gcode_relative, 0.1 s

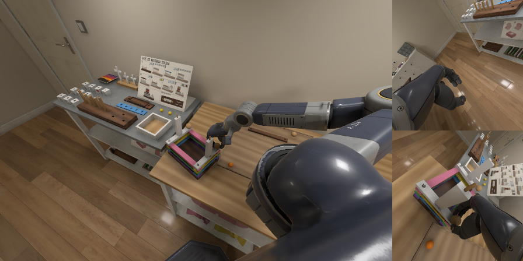R 386 -360 120, -10 -15 -98, 89 42 -16, 22, tips 15 29 124, 24 65 125, 6 67 126, -10 40 61, -21 40 56. L 386 410 251, 0 0 -100, -99 -17 0, 32, tips 15 -23 124, 23 -70 125, 7 -70 125, -10 -40 66, -22 -39 59. Base. Head -34 46. Camera 98 -45 651, 57 -39 -72, -56 -83 0

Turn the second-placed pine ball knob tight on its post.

T1 G91 G1 X0.1 Y0.4 Z-0.2 A-0.5 B-0.4 C-6.8 S7.0
T1 M100 (thumb) 0.0 -1.0 0.0
T1 M100 (little) -0.1 0.6 -1.3
T2 G91 G1 X0.0 Y0.0 Z0.0 A0.0 B0.0 C0.0 S32.2
